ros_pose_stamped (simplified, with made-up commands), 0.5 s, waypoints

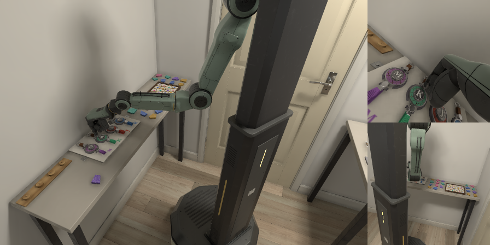R 447 498 36, 14 13 -98, 72 67 20, 0, tips 27 53 96, 23 57 149, 8 52 90, -13 48 80. Base. Camera -522 680 787, 64 -48 -60, -58 -81 3
pose: {position: {x: 0.4475, y: 0.4977, z: 0.0361}, orientation: {x: 0.398, y: 0.912, z: 0.090, w: 0.039}}
gripper: {position: 0.0000}
thumb: {thumb_x: 0.0274, thumb_y: 0.0529, thumb_z: 0.0964}
index: {index_x: 0.0232, index_y: 0.0569, index_z: 0.1488}
middle: {middle_x: 0.0077, middle_y: 0.0524, middle_z: 0.0897}
ring: {ring_x: -0.0134, ring_y: 0.0484, ring_z: 0.0800}
base: {forward: 0.0000, left: 0.0000, turn_left: 0.000}

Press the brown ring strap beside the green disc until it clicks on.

pose: {position: {x: 0.4457, y: 0.4940, z: 0.0147}, orientation: {x: 0.398, y: 0.913, z: 0.080, w: 0.037}}
thumb: {thumb_x: 0.0277, thumb_y: 0.0526, thumb_z: 0.0963}
index: {index_x: 0.0229, index_y: 0.0578, index_z: 0.1493}
middle: {middle_x: 0.0078, middle_y: 0.0522, middle_z: 0.0901}
ring: {ring_x: -0.0134, ring_y: 0.0484, ring_z: 0.0799}
base: {forward: 0.0001, left: 0.0000, turn_left: 0.000}
